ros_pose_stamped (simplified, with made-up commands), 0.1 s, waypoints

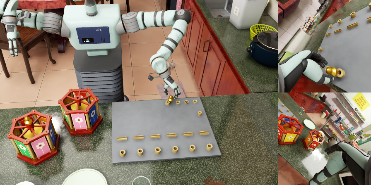R 386 -339 354, 0 0 -100, 100 0 0, 81, tips 13 -10 103, 18 89 104, 3 90 105. L 479 416 73, 0 0 -100, -60 -80 0, 35, tips 13 -16 105, 18 -63 105, 3 -64 105. Base. Camera 1476 159 1036, -73 6 -68, 8 100 0
right_pose: {position: {x: 0.3863, y: -0.3392, z: 0.3542}, orientation: {x: 0.707, y: 0.708, z: -0.001, w: 0.001}}
right_gripper: {position: 0.0806}
right_thumb: {thumb_x: 0.0126, thumb_y: -0.0103, thumb_z: 0.1033}
right_index: {index_x: 0.0178, index_y: 0.0890, index_z: 0.1043}
right_middle: {middle_x: 0.0034, middle_y: 0.0896, middle_z: 0.1053}
left_pose: {position: {x: 0.4793, y: 0.4156, z: 0.0731}, orientation: {x: 0.949, y: -0.316, z: 0.001, w: 0.001}}
left_gripper: {position: 0.0350}
left_thumb: {thumb_x: 0.0130, thumb_y: -0.0159, thumb_z: 0.1048}
left_index: {index_x: 0.0177, index_y: -0.0633, index_z: 0.1051}
left_middle: {middle_x: 0.0031, middle_y: -0.0636, middle_z: 0.1051}
base: {forward: 0.0000, left: 0.0000, turn_left: 0.000}

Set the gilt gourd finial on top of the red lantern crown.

right_pose: {position: {x: 0.3864, y: -0.3393, z: 0.3541}, orientation: {x: 0.707, y: 0.707, z: -0.001, w: 0.000}}
left_pose: {position: {x: 0.4789, y: 0.4158, z: 0.0598}, orientation: {x: 0.948, y: -0.317, z: 0.003, w: 0.000}}
left_gripper: {position: 0.0302}
left_thumb: {thumb_x: 0.0130, thumb_y: -0.0212, thumb_z: 0.1038}
left_index: {index_x: 0.0177, index_y: -0.0604, index_z: 0.1051}
left_middle: {middle_x: 0.0031, middle_y: -0.0627, middle_z: 0.1051}
base: {forward: -0.0001, left: 0.0000, turn_left: 0.000}
